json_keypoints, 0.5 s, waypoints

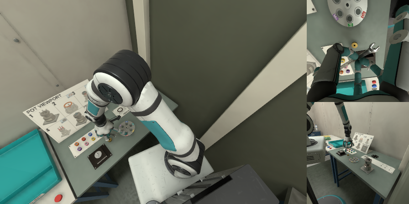R 404 306 129, -2 3 -100, -71 70 3, 9, tips 0 -12 132, 110 -36 132, 7 10 132, -7 10 132, -111 -36 131. Camera 9 159 885, 55 -24 -80, -40 -92 0
{"arm": {"points": [406.1, 303.0, 249.3, 414.2, 296.1, 128.9, 393.8, 316.1, 129.8], "thumb": [0.0, -12.4, 132.0], "index": [109.6, -35.8, 131.9], "middle": [7.5, 9.7, 131.8], "ring": [-6.9, 10.0, 131.9], "little": [-110.8, -35.9, 130.7]}}

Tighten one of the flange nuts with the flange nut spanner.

{"arm": {"points": [511.1, 141.5, 284.2, 515.9, 139.4, 163.9, 498.6, 149.4, 164.7], "thumb": [0.0, -9.4, 129.7], "index": [110.1, -36.0, 132.4], "middle": [6.1, 7.4, 130.1], "ring": [-6.3, 8.0, 130.4], "little": [-110.7, -35.8, 130.8]}}
